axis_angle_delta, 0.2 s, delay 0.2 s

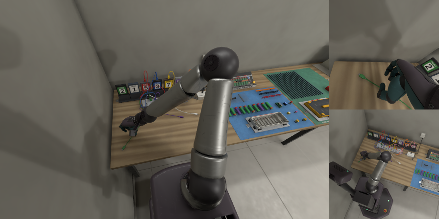R 402 270 78, -10 14 -98, 57 82 6, 13, tips 18 27 107, 17 67 108, 6 43 74, -10 40 66, -21 39 59. Base. Camera 16 139 760, 60 -12 -79, -19 -98 0

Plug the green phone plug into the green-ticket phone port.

position: -3.1 3.4 -3.9; rotation: 0.31 0.90 -0.32 11.7; gripper: 1.3; thumb: 0.0 0.0 0.0; index: 0.0 0.0 0.0; middle: 0.0 0.0 0.0; ring: 0.0 0.0 0.0; little: 0.0 0.0 0.0
base: 0.0 0.0 0.0
